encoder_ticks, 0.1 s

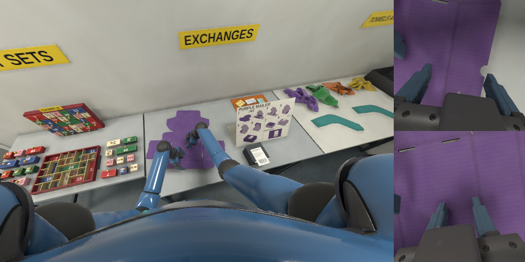R joints -18 25 56 24 -72 -75, 551 30 19, 3 42 -91, 100 -6 1, 45. L joints -12 -3 98 19 -91 -81, 411 68 46, 1 -34 -94, -100 7 -3, 94. Torso joints 759. Base. Camera 94 -5 873, 55 -4 -83, -7 -100 0
1843,2329,2682,2325,1226,1199,45,1910,2018,3168,2267,1010,1130,94,759,0,0,2048

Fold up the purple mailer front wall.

1840,2334,2647,2328,1249,1192,45,1914,2046,3177,2270,987,1136,94,759,0,0,2048
